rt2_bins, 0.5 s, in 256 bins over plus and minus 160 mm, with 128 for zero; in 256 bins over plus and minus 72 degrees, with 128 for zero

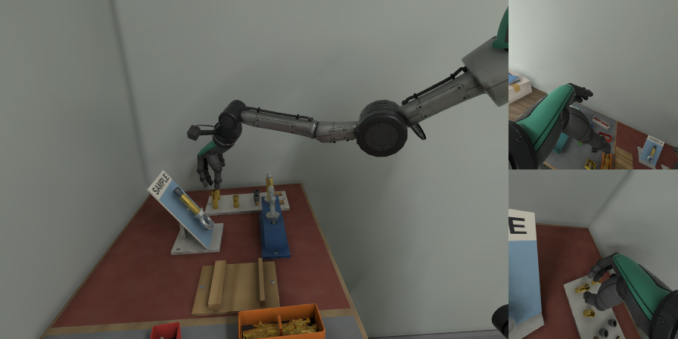R 614 -559 88, 1 1 -100, 60 -80 0, 28, tips 15 25 124, 24 68 125, 6 68 126, -10 40 66, -22 39 59. L 393 118 569, 49 -63 -60, -82 -56 -8, 96, tips 15 12 123, 21 -106 124, 4 -106 125, -13 -107 122, -28 -104 102. Base. Camera 531 255 398, -4 -94 -33, -100 7 -7

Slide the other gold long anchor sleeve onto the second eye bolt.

0 128 128 121 128 128 128 181 128 128 128 128 128 128 128 128 128 128 128 128 128 128 128 128 128 128 128 128 128 0 128 128 128 128 128 128 128 128 128 128 128 128 128 128 128 128 128 128
